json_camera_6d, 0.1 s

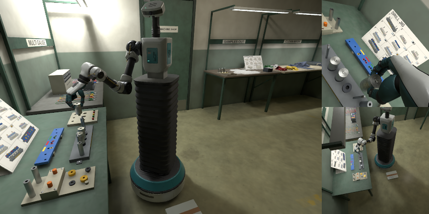R -489 -9 949, -1 93 38, -76 24 -61, 27, tips 15 25 124, 24 68 125, 6 67 125, -10 43 56, -22 42 51. Base. Camera 555, 0 -93 -38
{"arm": {"position": [-0.489, -0.009, 0.949], "rotation": [0.654, 0.290, -0.699, -0.757, 0.243, -0.607], "gripper": 0.027, "thumb": [0.015, 0.025, 0.124], "index": [0.024, 0.068, 0.125], "middle": [0.006, 0.067, 0.125], "ring": [-0.010, 0.043, 0.056], "little": [-0.022, 0.042, 0.051]}, "base": [0.000, 0.000, 0.000]}

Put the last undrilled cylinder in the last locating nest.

{"arm": {"position": [-0.476, 0.041, 0.950], "rotation": [0.735, 0.253, -0.629, -0.678, 0.277, -0.681], "gripper": 0.012, "thumb": [0.018, 0.058, 0.111], "index": [0.021, 0.050, 0.119], "middle": [0.005, 0.051, 0.118], "ring": [-0.010, 0.043, 0.055], "little": [-0.021, 0.042, 0.051]}, "base": [0.000, 0.000, 0.000]}
